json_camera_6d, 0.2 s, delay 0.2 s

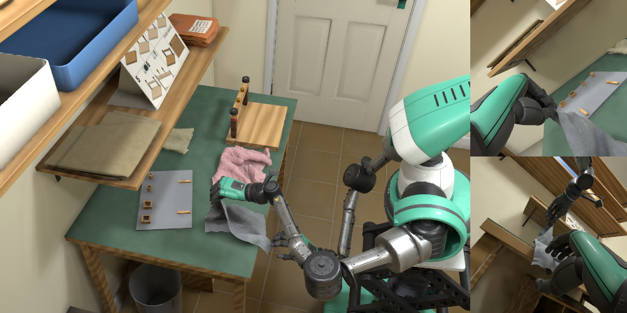R 150 331 1582, -90 12 42, -36 -75 -55, 52, tips 15 13 125, 21 81 126, 4 81 125, -12 81 121, -28 83 109. L -62 132 1507, -55 47 69, 76 62 18, 0, tips 13 -43 124, 21 -49 125, 4 -48 126, -13 -47 122, -28 -49 110. Base. Camera 1286, 0 -74 -67
{"right": {"position": [0.150, 0.331, 1.582], "rotation": [-0.250, 0.648, -0.719, -0.361, -0.752, -0.552], "gripper": 0.052, "thumb": [0.015, 0.013, 0.125], "index": [0.021, 0.081, 0.126], "middle": [0.004, 0.081, 0.125], "ring": [-0.012, 0.081, 0.121], "little": [-0.028, 0.083, 0.109]}, "left": {"position": [-0.062, 0.132, 1.507], "rotation": [0.339, -0.628, 0.700, 0.765, 0.618, 0.183], "gripper": 0.000, "thumb": [0.013, -0.043, 0.124], "index": [0.021, -0.049, 0.125], "middle": [0.004, -0.048, 0.126], "ring": [-0.013, -0.047, 0.122], "little": [-0.028, -0.049, 0.110]}, "base": [0.000, 0.000, 0.000]}

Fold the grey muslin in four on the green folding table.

{"right": {"position": [0.139, 0.328, 1.581], "rotation": [-0.250, 0.649, -0.718, -0.281, -0.759, -0.588], "gripper": 0.060, "thumb": [0.015, 0.009, 0.125], "index": [0.021, 0.085, 0.126], "middle": [0.004, 0.085, 0.125], "ring": [-0.012, 0.085, 0.121], "little": [-0.028, 0.087, 0.109]}, "left": {"position": [-0.062, 0.132, 1.507], "rotation": [0.339, -0.628, 0.700, 0.765, 0.618, 0.184], "gripper": 0.000, "thumb": [0.017, -0.060, 0.117], "index": [0.020, -0.039, 0.121], "middle": [0.005, -0.042, 0.122], "ring": [-0.013, -0.047, 0.122], "little": [-0.028, -0.050, 0.110]}, "base": [0.000, 0.000, 0.000]}
